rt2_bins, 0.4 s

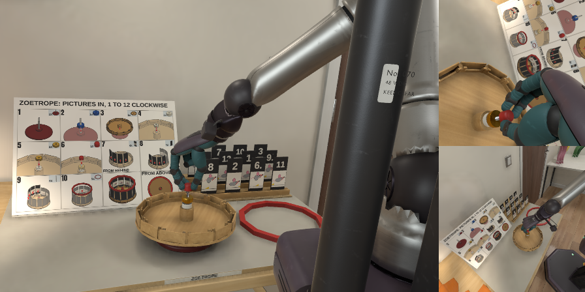R 417 316 145, 13 -6 -99, 43 90 0, 9, tips 14 35 124, 24 60 125, 6 59 125, -10 42 56, -22 41 51. Base. Camera -407 314 460, 96 -7 -26, -5 -100 8

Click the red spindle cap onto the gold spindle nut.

0 128 128 124 128 128 128 255 128 128 128 128 128 128 128 128 128 128 128 128 128 128 128 128 128 128
